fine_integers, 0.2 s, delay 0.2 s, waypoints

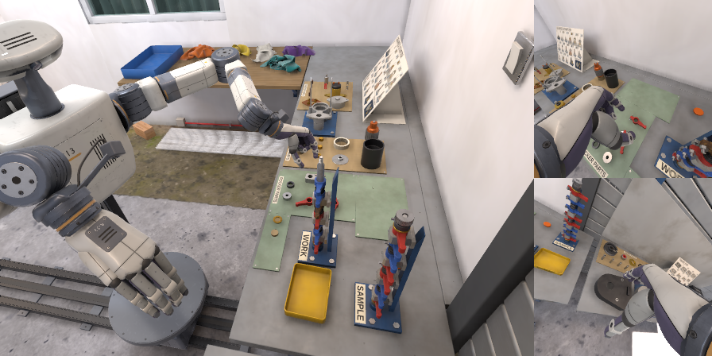R 589 -211 404, 0 0 -100, 100 0 0, 96, tips 15 -12 123, 21 106 124, 4 106 125, -13 107 122, -28 104 102. L 614 359 227, 47 -16 -87, -34 -94 0, 29, tips 15 -16 124, 15 -77 125, 6 -43 74, -10 -40 66, -22 -39 60. Camera 906 -331 833, -41 62 -67, 87 48 -9
58856,-21072,40384,22215,22207,-2,9600,1495,-1203,12306,2111,10564,12424,395,10632,12533,-1254,10668,12163,-2814,10436,10223,61382,35915,22658,29134,-5055,7712,2911,1485,-1618,12436,1483,-7736,12548,575,-4322,7436,-1008,-4005,6572,-2167,-3938,5953

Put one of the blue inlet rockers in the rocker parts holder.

58878,-21008,40392,22177,22250,7,9600,1492,-1201,12307,2112,10562,12425,393,10631,12533,-1256,10666,12164,-2815,10434,10224,62776,32333,26739,28660,-6352,7613,2973,1503,-1510,12435,1477,-7727,12542,567,-4328,7453,-1010,-4009,6588,-2108,-3939,5870
